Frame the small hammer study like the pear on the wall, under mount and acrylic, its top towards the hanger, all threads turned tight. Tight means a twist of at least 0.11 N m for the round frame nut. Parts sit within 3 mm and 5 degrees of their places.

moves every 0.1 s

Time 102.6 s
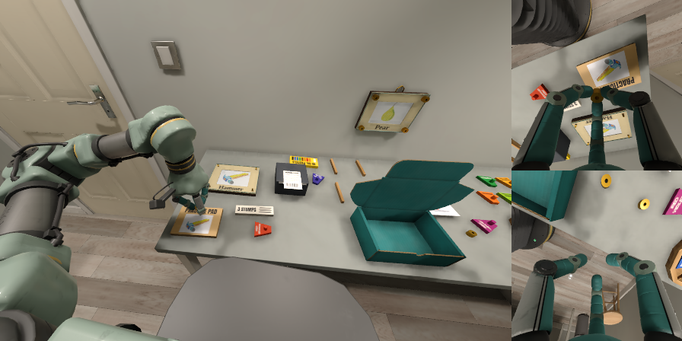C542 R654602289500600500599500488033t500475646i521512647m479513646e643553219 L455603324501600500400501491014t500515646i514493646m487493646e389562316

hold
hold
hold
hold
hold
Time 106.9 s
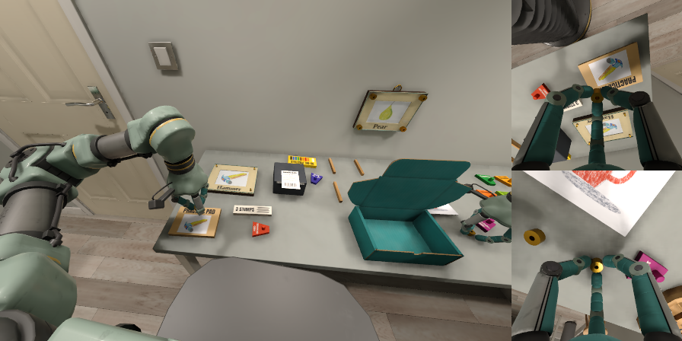C542 R671628317500600500600500494018t500483647i515508647m485509647e637553256 L457601324500600500400500492014t500515646i513493646m486493646e390561316

Rt500504498i493496497m506496497
Rt500507496i490494494m510494494
Rt500509496i489494494m511494495
hold
hold
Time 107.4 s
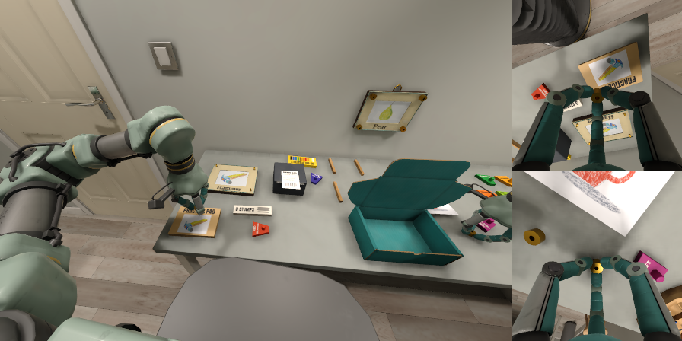C542 R671628317500600500600500494014t500484646i513507646m486507646e637553256 L457601324500600500400500492014t500515646i513493645m486493646e390561316

R499490499t500507497 L499499501500499500500
R499481498 L499499504500498500500t500492496i492507496
R499468494 L499500507500497500500
R498458487 L498500509500496500500
R497453471500499500500 L498500511500494500500
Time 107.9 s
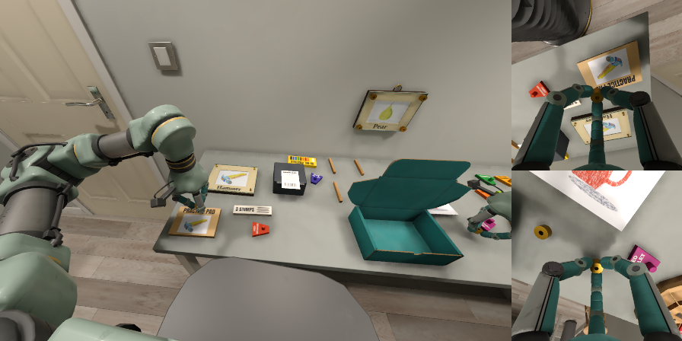C542 R671621316500600500600500494014t500484646i513507646m486508646e638550253 L457601326500600500401500490014t500516646i514494646m487493646e390561316

R495452453500497500500 L498500512500493500500
R490455438499495500500 L498500514500492500500
R482458431499492500500 L498500516501492500500
R465464439499487500500 L498501519501491500500
R447472453500481500500 L498501522501490500500
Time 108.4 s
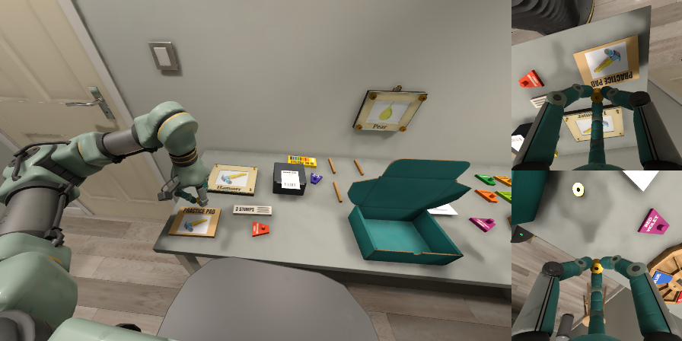C542 R667605296500600500600500501014t500484646i513507646m486508646e642546229 L457602331500600500402500480014t500516646i514494646m487493646e390561317

R431481473500477500500 L498502525500488500500
R421489488500474500500 L498502527500487499500i491506495m508506495
R417494499499473500500 L498502529500487499500
R415497503499473500500 L498502530500486500500
R414498505499472501500e499485518 L498502531501486500500
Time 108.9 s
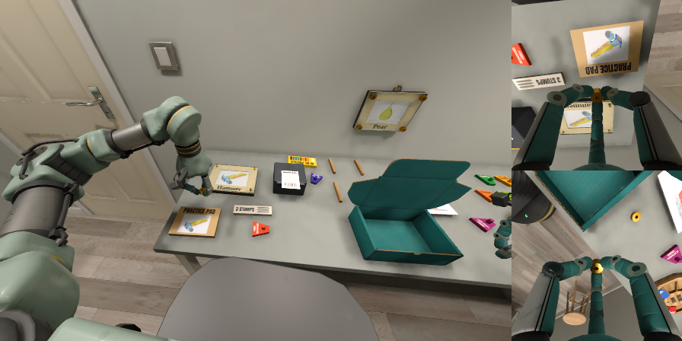C542 R640600290501600500595499532014t500484646i513507646m486508646e643550220 L456603342500600500406500465014t500516646i514494646m487493646e393562318

R414498506499472501500 L498501531501485500500
R414498506499472501500 L498501532501485500500
R415498507500473501500 L498502532500485500500
R415499508500473501500 L498502532500484500500
R415499510500473501500 L498502532500484500500
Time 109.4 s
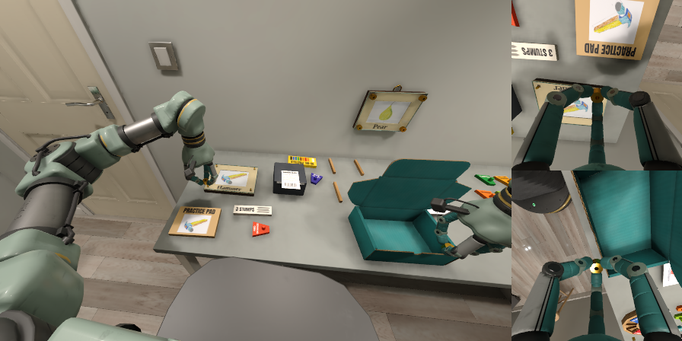C542 R612600293501600500580499560014t500484646i513507646m486508646e642542232 L456604353500600500414500449014t500516646i514494646m487493646e397562321

R415500513500473501500e481471568 L498502532501485500500
R415500516499473501500 L498502532501485500500
R415500519499473501500 L497502532501485500500
R416499522499473501500 L498501532500485500500
R416499523500473502500 L498501532500484500500
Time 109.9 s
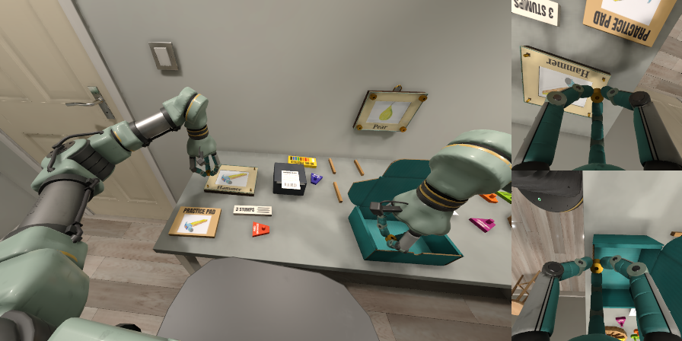C542 R575602302502600500551499586014t500484646i513507646m486508646e631533261 L452607366500600500428500431014t500516646i514494646m487493646e398563323

R417499524500473502500 L499501532501485500500
R417500525500473502500 L498502531501485500500
R418500526500474501500 L499502531501485500500
R419501529500475501500 L498503531501485500500
R420502532500476501500 L499504530500485500500
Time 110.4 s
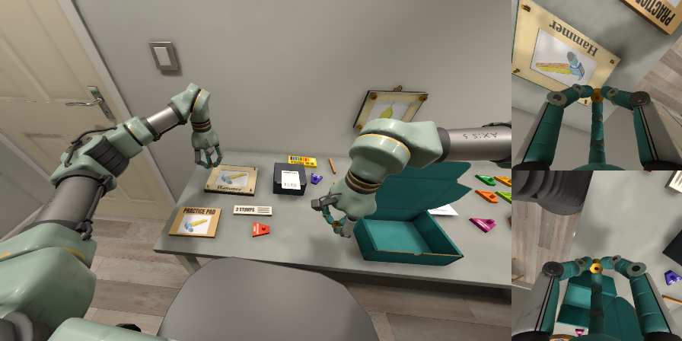C542 R545602311501600500519500598014t500484646i513507646m486508646e609529289 L452608378500600500443500418014t500516646i514494646m487493646e406563327

R424504538500478501500 L499506528500486500500
R427505544500480501500 L499507526500487500500
R431507551501483501500 L499508524501488500500
R435509556501485501500 L499509521501490500500
R438510560501487500500 L500509518501491500500
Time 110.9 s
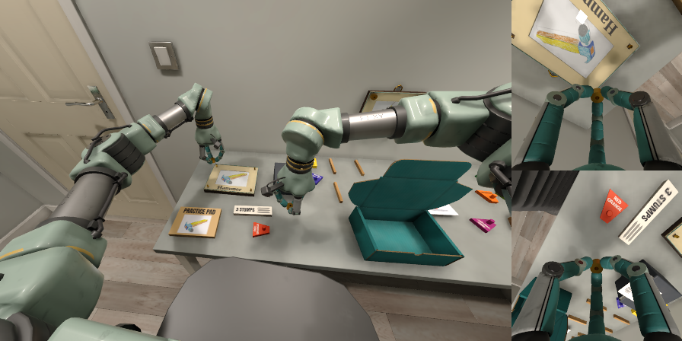C543 R530603324500600499496501600014t500484646i513507646m486508646e592529304 L461610387500600500456500410014t500516646i514494646m487493646e423562329

R442512561501489500500i490496495m511495494 L500509516501492500500
R447514560501490500500 L501509513500493500500
R454516557501492501500 L500508511500494500500
R464519551501494501500 L501507509500495500500
R474521545 L500505508501495500500
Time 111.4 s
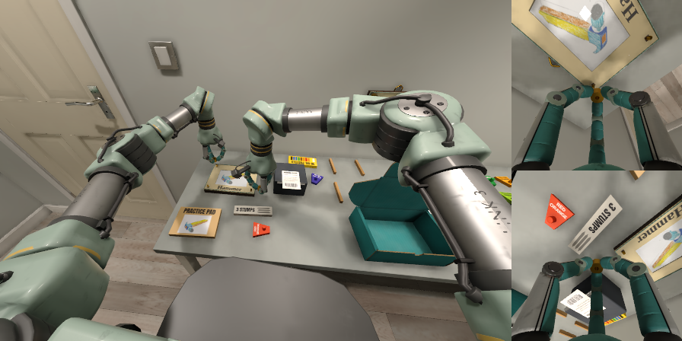C543 R507609349500600499481501598014t500484646i513507646m487508645e566536312 L461614393500600500465500406014t500516646i514494646m487493646e429563330

R483520535501498500500 L501503506
R490517526 L501502505501497500500
R495510516501499500500
hold
hold
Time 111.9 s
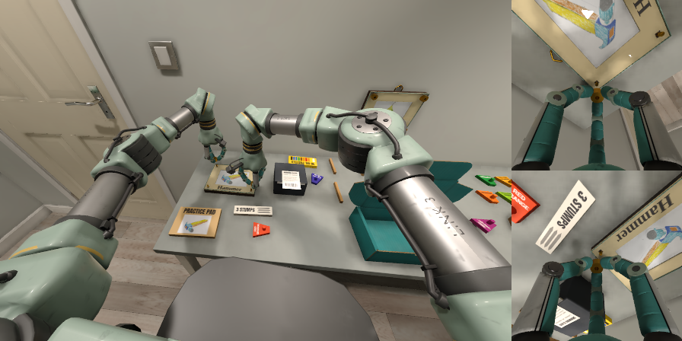C543 R503615359501600499479501598014t500484646i513507646m487508645e554542313 L461616396501600500469500405014t500516646i514494646m487493646e432564331

Lt500491496i490505495m507506496
hold
hold
hold
hold
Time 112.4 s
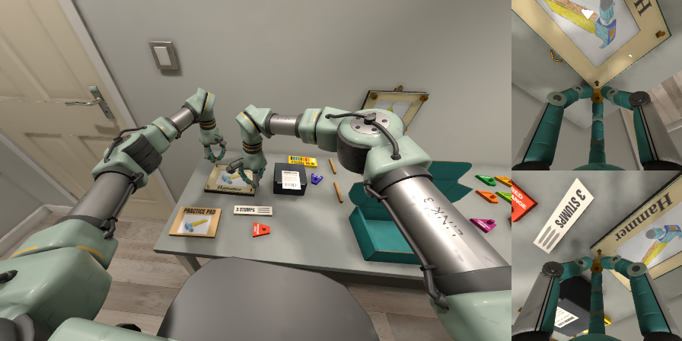C543 R502616360500600500479500598014t500484646i513507646m487508645e554543313 L461616396500600500469500405014t500515646i513493646m486494646e432564331

R503499498 L502498497
Li492507495m509505496
hold
R502499498 L501498498
hold
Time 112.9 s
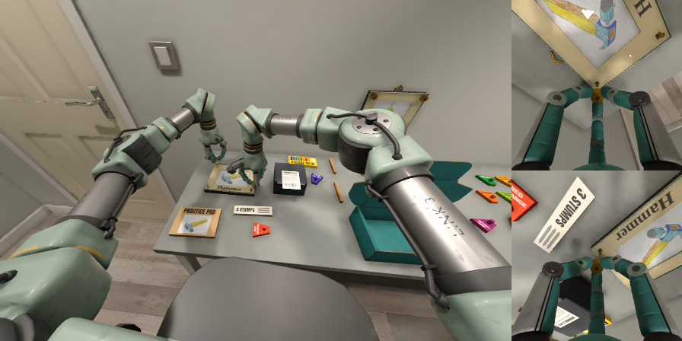C543 R503616360500600500479500598014t500484646i513507646m487508645e555543313 L461616396500600500469501405014t500515646i513493646m486493646e432564331

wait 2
R500497500 L499498499
R498496502 L498498501
R498496503 L497498502
L497498502
hold
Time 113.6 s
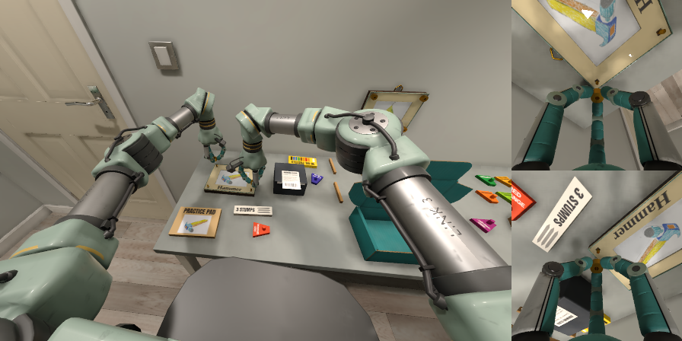C543 R502615361500600500479500598014t500484646i513507646m487508645e553543313 L460616397501600500469500405014t500515646i513493646m486493646e432563331

hold
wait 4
L501500497
L502501497
L503502496
L503503496
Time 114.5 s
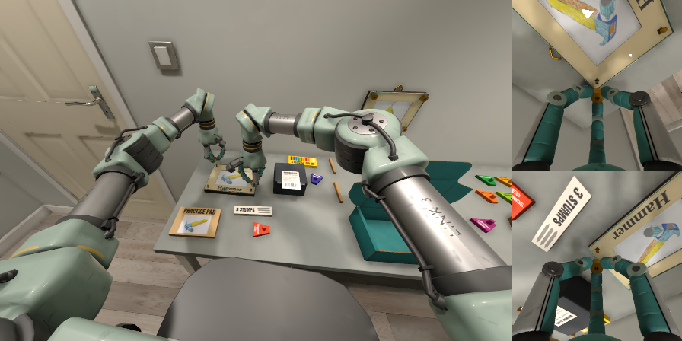C543 R502615361500600500479500598014t500484646i513507646m487508645e553543313 L460616397500600500469500405014t500515646i513493646m486493646e432564331

L504504495
L504505495
L504505495
L503505495
L502506496
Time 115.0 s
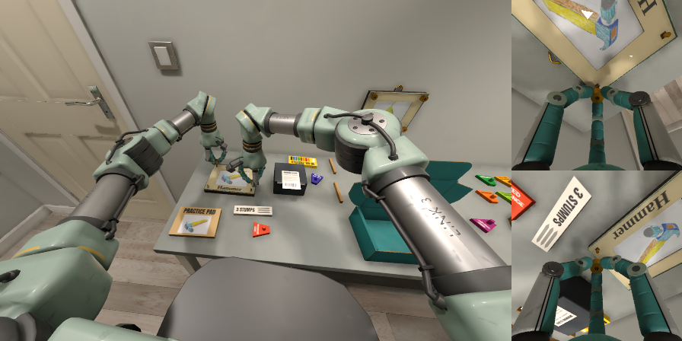C543 R502615361500600500479500598014t500484646i513507646m487508645e553543313 L462618396500600500469501405014t500515646i513493646m486493646e432566331

L501506497
L501506498
L501506498
L501506498
L501505498
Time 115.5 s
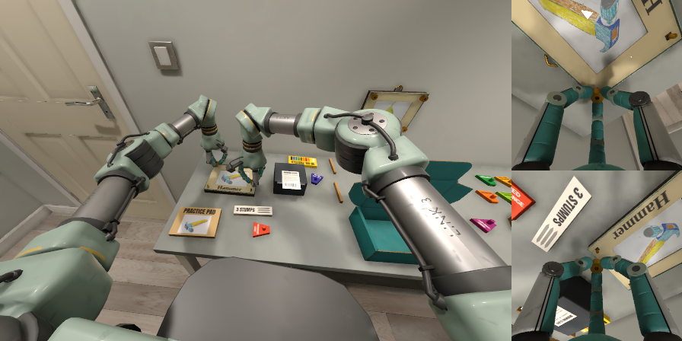C543 R502615361500600500479500598014t500484646i513507646m487508645e553543313 L462621395500600500469500405014t500515646i513493646m486493646e432567331

L501503498
L501502498
hold
hold
L501498498
Lt499491496i493507495m510505495
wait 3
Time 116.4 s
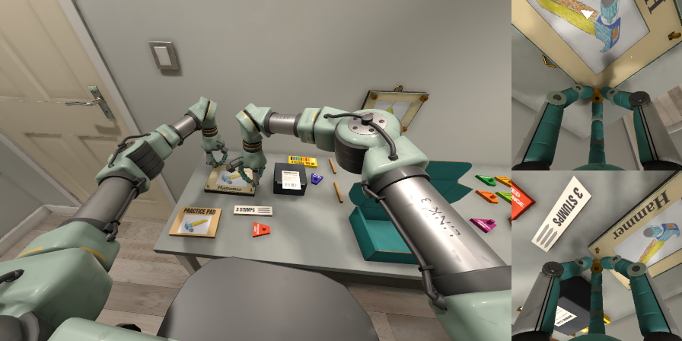C543 R502615361500600500479500598014t500484646i513507646m487508645e553543313 L462622395500600500469500405014t500515646i514494646m486493646e432568331

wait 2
R501499498 Lt499492496i491503496
hold
R500500497
R499501497 Li491502497m510507495
R498503496
R497504496
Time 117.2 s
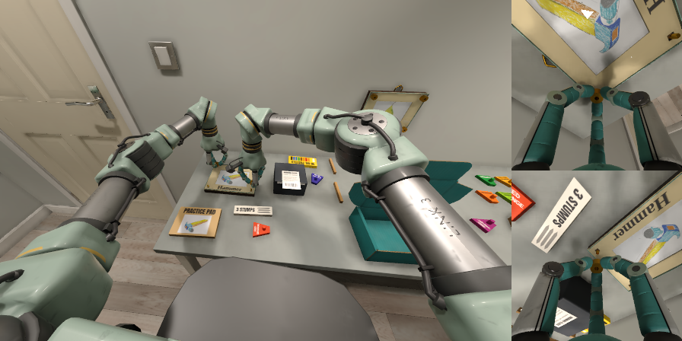C543 R502615361500600500479500598014t500484646i513507646m487508645e553543313 L462622395500600500469500405014t500515646i514495645m486493646e432568331

R497504496
R497504496
R498504496 Lt499492496i491501496m511507493
R498505496
R499505496
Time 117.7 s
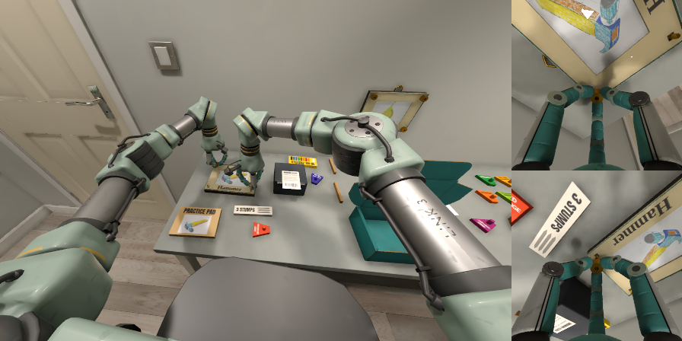C543 R501618360500600500479500598014t500484646i513507646m487508645e552544313 L462622395500600500469501405014t500515646i513495646m486493646e432568331

R499506497 Lt499492497m510506495
R500506498
R501506498
R501506499 Lt499492496i491501497m511507494
R501505498
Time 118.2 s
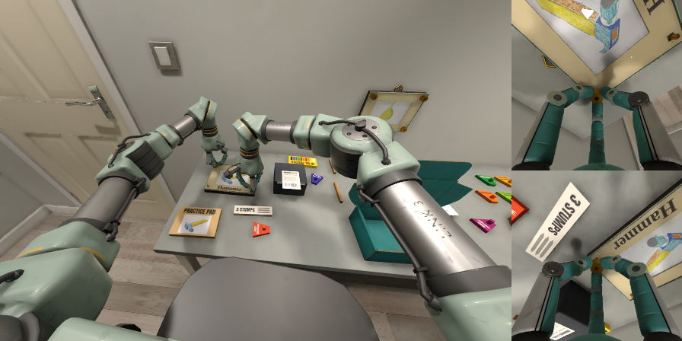C543 R500620359500600500479500598014t500484646i513507646m487508645e552546314 L462622395501600500469500405014t500514646i513494646m486493646e432568331

R501504499
R501503498
R501503498
hold
hold
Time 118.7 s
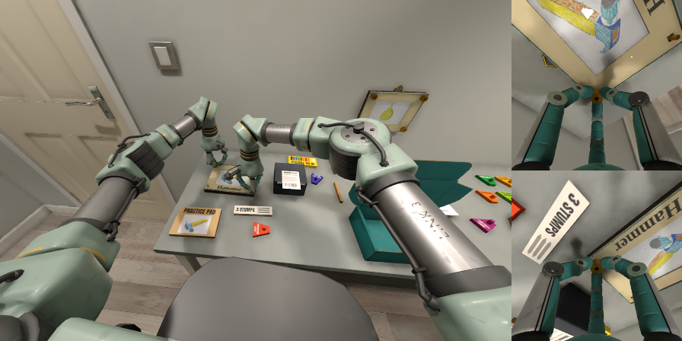C543 R500622359500600500479500598014t500485645i513508646m487508645e552547314 L462622395501600500469501405014t500514646i513494646m486493646e432568331

R501500498500504500500 L500499498500503500500
R501500499500523500500 L501499498500522501500
R501500499500545500500 L500499498500545501500e503490502
R501499499500564500500 L500498499500565501500t499493497i491501496
R501499499501575500500 L500498499500575500500t499495497i493501497m510505495
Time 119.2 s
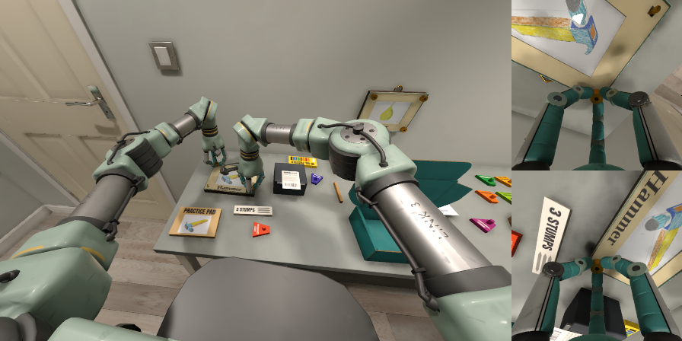C542 R491623361500600499520500598014t500485645i513507646m487508645e543548316 L452623396500600500433500426014t500514646i512492646m485494646e422567332

R502499499501579500500 L500498499500578500500t499496498i495500498m509503496
R502499499501580500500 L500498499500579500500t499495498i494501498m510503496
R502499499500580500500 L500498499500580500500t499494498i493502497m513505494
R502499499500581500500 L501498498500580500500t499493497i492503496m514505493
R502499498500581500500 L501498498500580500500t499493497i492504496
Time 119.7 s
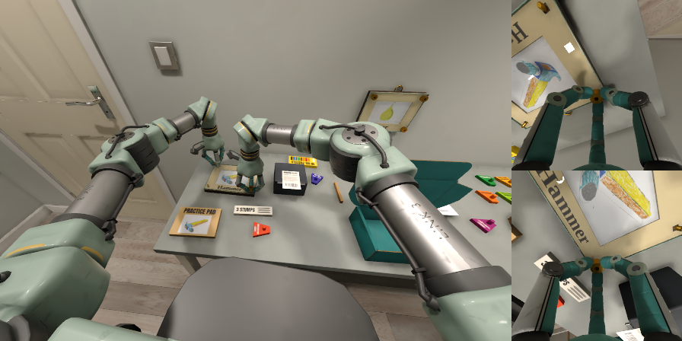C543 R500622359500600500594500533014t500485646i513507646m487508645e553549314 L462622395500600500402500519014t500514646i512492646m485494646e431562331

R502499498500581500500 L501498498501580500500t499493497m513505494
R501499498501580500500e500511501 L501498498501580500500t499494497
R501499498500580500500 L501498498501581500500
R501498498500580500500i489497495m510494495 L501498498500581500500
R501498498500581500500 L501498497500581500500
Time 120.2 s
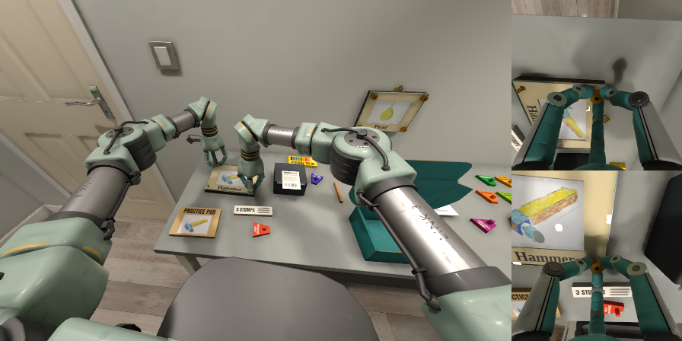C543 R501622359500600500577500436014t500485645i513507646m487509645e554551314 L462622395500600500466500594014t500514646i512493646m485494646e431559331

R501498498500581499500 L501498497500580500500t499493497m514504494
R501498499500581499500 L501498498501580500500
R501498499500580499500 L500498498501580500500
R501498499501580500500 L500498498501581500500
R501498499501580500500 L500497498500581501500
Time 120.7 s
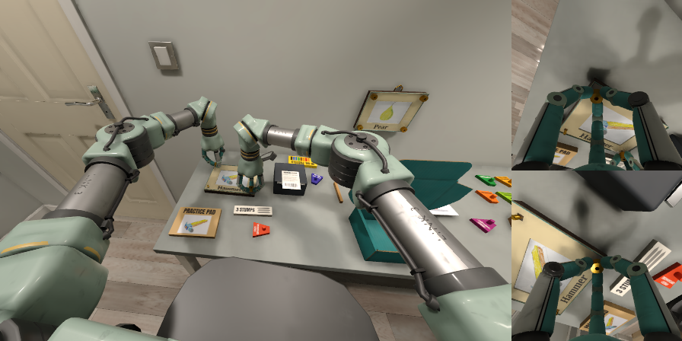C543 R501622359500600500485500401014t500485645i513507646m487509646e554553314 L462622395500600500563500578014t500514646i513493646m485493646e431556331

R501498499501581500500t501505498i488497495m510493495 L500497498500581501500
R501498498500581500500 L501497498500580500500
R501498498500581500500 L500497498500580500500
R501498498500580500500e499514499 L500497498501580500500
R501498498500580500500 L500497498501580500500e504501502
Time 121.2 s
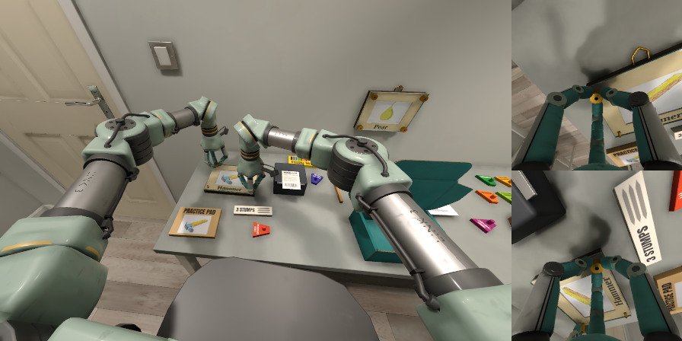C543 R501622359500600500412500452014t500485646i513508646m487508646e555556314 L462622395500600500600500497014t500514646i513493646m485493647e432554331

R502498499500580500500 L500497498501580500500
R502498499500581500500 L500498498500580500500
R502497499500581499500 L500498498500581500500t499494497m514504493
R502497498500577499500 L500497498500577500500
R501498498500558499500m511492494 L500497498500558500500
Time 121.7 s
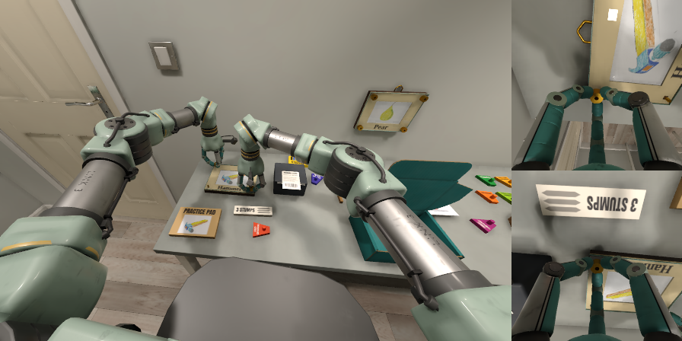C542 R496620359500600499419501558014t500485646i512508646m487509646e550559313 L457621394500600500541500409014t500514646i513493646m486493646e427552330

Rm511492493
L500497498500516500500t499493497m515504493
hold
hold
hold
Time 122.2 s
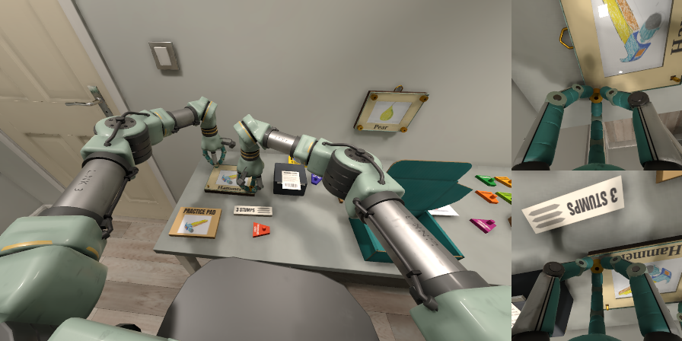C542 R496621359501600499433501574014t500485646i513508646m487509646e550560313 L457621394501600499520499402014t500514646i514493646m487492646e427551330

Lt499494497m513505493
Rt500504499i491497496m508494496 Lt499495498i493502497m510504495
Rt500501500i497499499m503498499 L500497498501499500500t500498499i498501499m503501498
R501497498501499500500t500499500i501500500m499500500 Lt500501500i501500500m499500500
Rt500498500i502501500m498501500 L500497498501498500500t500502500i502499500m498499500
R501498498501494500500t500497499i503502499m497501499 L500498498500494501500t500503500i502498500m497498500
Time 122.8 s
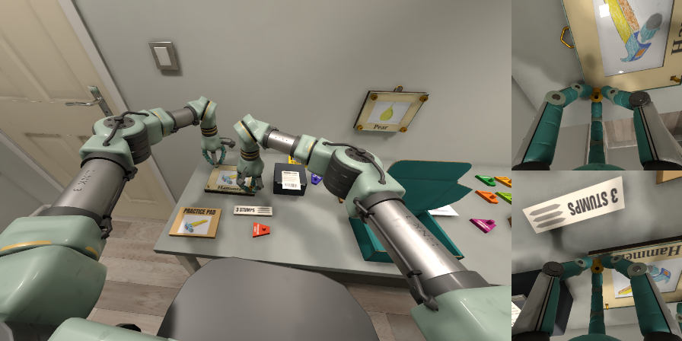C542 R496620359501600500432501574018t500484646i514509647m485510647e550560313 L457620395501600500521500402017t500516647i516493647m485492646e426551330

R501498498500476501500t500497500 L501498498500475501500t500504500i503497500m497498500
R501499498500454501500i502501500m498501500 L501499498500454500500
R501499499500435501500t500498500i503501500 L501499498500435500500
R501499499500425500500t500498501i502501501 L501499498500426500500t500502500
R501498499500422500500 L501498498500422500500i500499500m499500500
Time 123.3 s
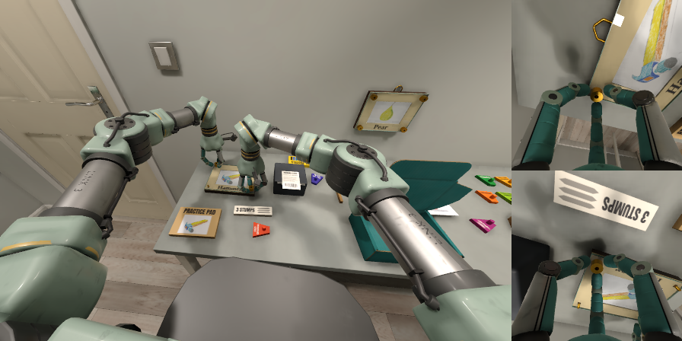C542 R496620359500600500402500519024t500480646i518511646m483511646e550558313 L456620395500600500576500434025t500521647i519490647m482490646e427552331

R501498498500421500500i501500500m499500500 L501498498500421500500
R501498498500420500500t500499500 L501498498500420500500
R501498498500420500500 L500499498500420500500
R501498499500420500500 L500498498500420500500
R500498499500420500500 L500498498500420500500
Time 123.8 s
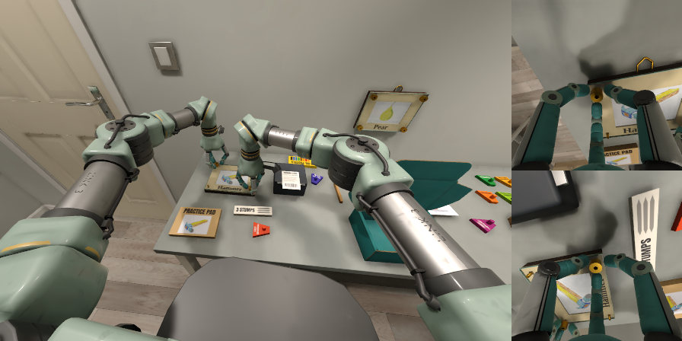C542 R496620359500600500433500426026t500479647i518510646m482511646e550554314 L456621395500600500595500530026t500521647i518490647m482490646e427553331

R500499499500420500500 L500498498500420500500
R501498498500420500500e495496501 L501498498500420500500e504510501
R501498498500420500500 L501498497500420500500
R501498498500420500500 L501498498500420500500
R501498499500420500500 L501498498500420500500
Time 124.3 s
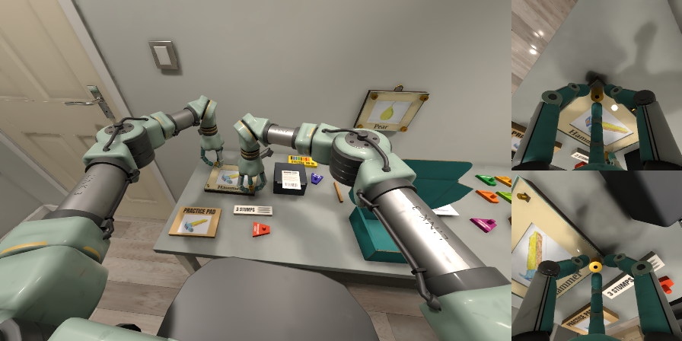C543 R501621359500600500528500404026t500479647i518510646m482511646e554552314 L461622395500600500524500597026t500521647i518490647m482490646e431557331

R500498498500420500500 L501498498500420500500
R501499498499420500500 L501498498500420500500
R501499498499420500500 L500498498500420500500
R501499499499420500500 L500498498500420500500
R501498499500420501500 L500498498500420500500
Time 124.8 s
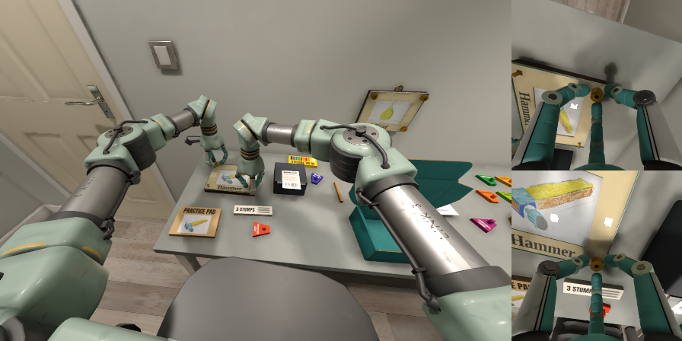C543 R501621359501600499597499474026t500479647i518510646m482511646e553549314 L461621395500600500430500571026t500521647i518490647m482490646e431559331

R500498499500420501500 L501498498500420500500
R501498498500420501500 L501499498500420500500
R501498498500420500500 L501499498500420500500e507511501
R501498498500420500500 L501499498499420500500
R501498498500420500500 L501498498500420500500
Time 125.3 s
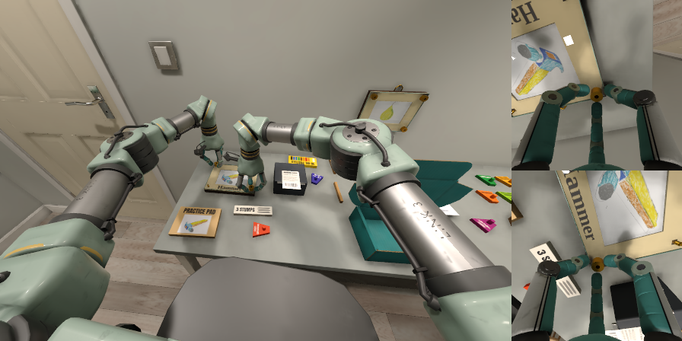C543 R501621359500600500579500561026t500479647i518510646m482511646e553547314 L461622395500600500401500487026t500521647i518490647m482490646e431562331

R501499498500420500500 L501498498500420500500
R500499498499420500500 L500498498500420500500
R501499499500424500500 L500498498500424500500
R501499499500443500500 L500498498500443500500
R501498499500465500500 L501498498500465500500
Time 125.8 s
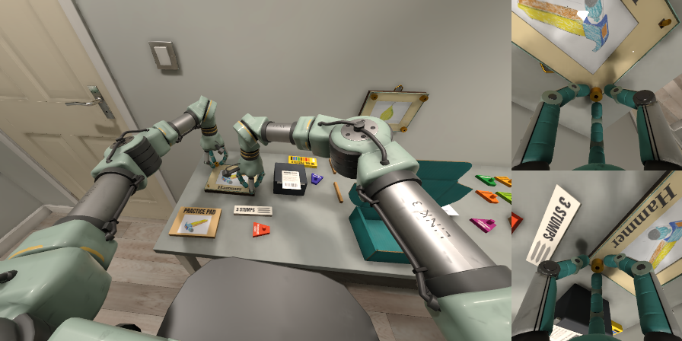C543 R501622360501600500493500600026t500479647i518510646m482511646e552546314 L461622395500600500456500410026t500521647i518490647m482490646e431565331

L501498498
hold
hold
hold
R501500498t500504500i497498500m503498500 Lt500496500i496502500m503502500
R501500498500501501500t500505500i496498500m508495500 L501499498500501500500t500495500m504502500
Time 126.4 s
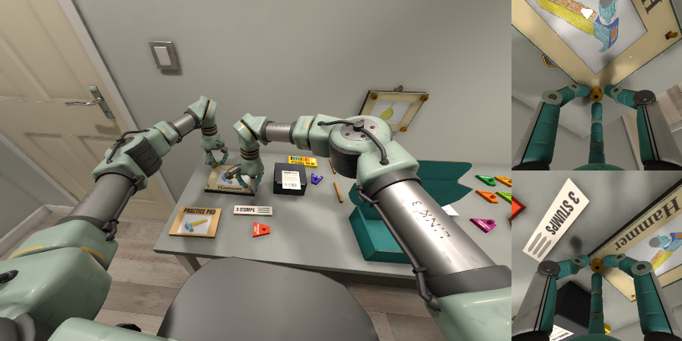C543 R501621360501600500479500598025t500479647i518510646m482510646e552546313 L461622395500600500469500405025t500521647i518490647m482490646e432565331

R501500498500502501500m504498500 L501499498500502500500t500495500i496502500
R501500498500506500500t500505500i496498500m501499500 L501499498500506500500t500495500i496503500m504502500
R500499498500525500500t500505500i496498500m499501499 L501498498500525500500t500495500i496503500m504502500
R500499498500546500500t500501500i499500500m502499499e497508501 L500498498500546500500t500498499i497502499m502501499
R501499499500565500500t500502498i496498497m507496497 L500498498501565500500t500496497i494504496m507504496
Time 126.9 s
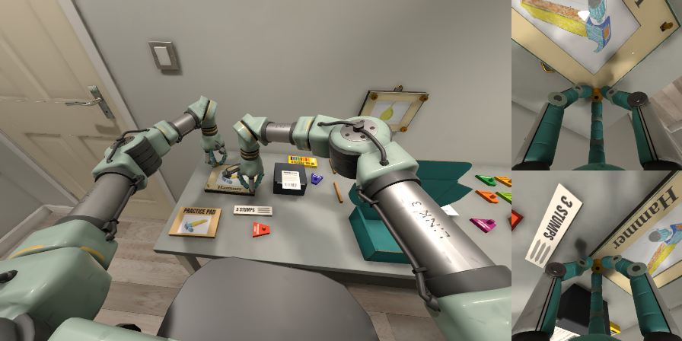C543 R500622359500600500497500600017t500485647i514508647m484509647e552546314 L461622395500600500452500412016t500515647i514492648m485492647e432565331

R502499499500574500500t500505497i493496496m511494496 L500498499501574500500t500493495i490506493m511506493
R502499499500578500500t500506497i492496496 L501498499501578500500t500492496i489506494
R501498498501579500500i491497496m509493496 L500497498500579500500i490505495
R501498498501580500500t500507497i489497495m509493495 L500497498500580500500t500493497
R501498498501580500500m509492495 L500497498500580500500
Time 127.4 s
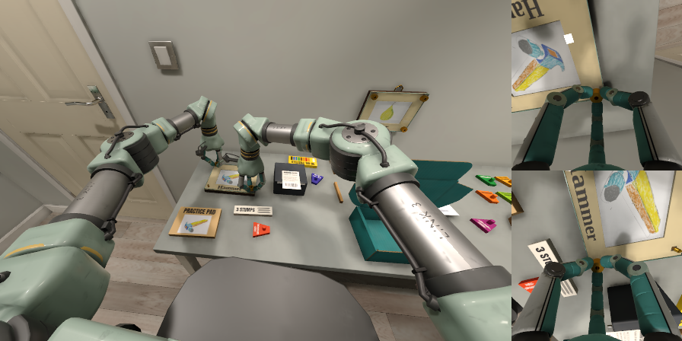C543 R500622360500600500581500559014t500486646i514506646m487509646e553548314 L461622395500600500400500490014t500514646i513492646m486493646e431561331

R501498498500580500500 L501497498501580500500m511505495
R501498498500580500500i489498495e498510501 L501497498501580500500
R501498498500580500500 L501497498501580500500e504497500
R501498498501581500500 L500497498501580500500
R501498498501581500500 L501497498500580500500
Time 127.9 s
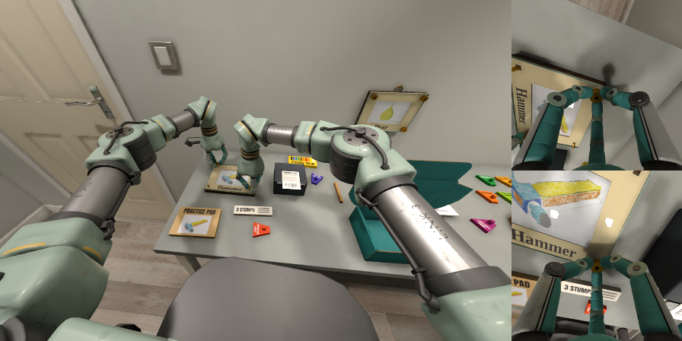C543 R501622360500600500592500461014t500486646i514507646m487508646e553550314 L461622395500600500440500580014t500514646i513492646m486493646e431559331

R501498498501580500500 L501497498500580500500
R501498498500580500500 L501497498501580500500
R501498498500580500500 L501497498501580500500
R501498498500580500500 L500498497501580500500
R501497498500580500500 L500497497501580500500
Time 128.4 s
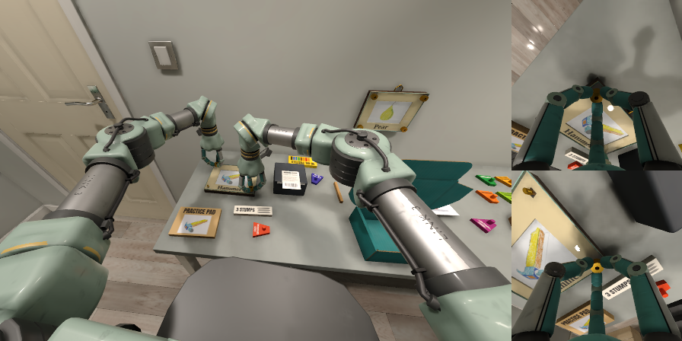C543 R501622359500600500525500403014t500486646i514507646m486508647e554552314 L461622395500600500527500596014t500514646i513492646m486493646e431557331

R501497498500580500500 L501497498501580500500m512504494
R501497498500580500500 L501497498500580500500
R501498498500580499500 L501497498500580501500
R501498498500580499500i489498496m510492494e497513500 L501497498500580501500e508497502
R501498498500580499500 L500497498501580500500
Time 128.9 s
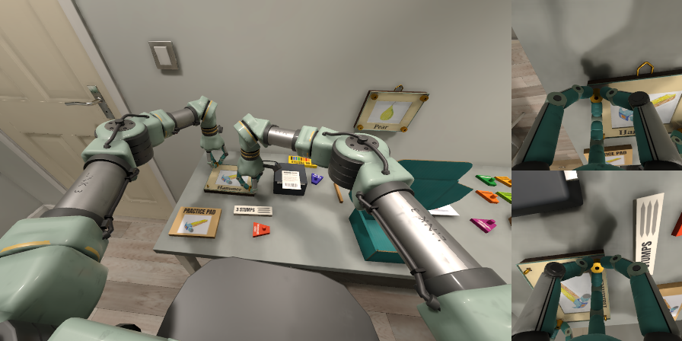C543 R501622359500600500423500436014t500486646i513507646m486508647e554555314 L461622395500600500599500517014t500514646i513492646m486492646e432554331

R501497498501581500500 L500497498501580500500
R501497498501581500500 L500498497500580500500
R501497498501580500500 L500497497500580500500
R501498498500580500500 L501497498500581500500
R501498498500576500500 L501497498500577500500
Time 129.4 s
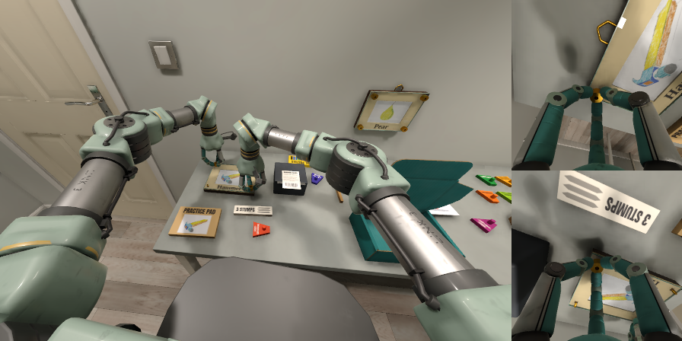C543 R501621359500600500403500523014t500486646i513507646m486508647e555559314 L461622395500600500573500432014t500514646i513492646m486492646e431552331

R501498499500558500500 L501497498500558500500
hold
hold
R501498498
hold
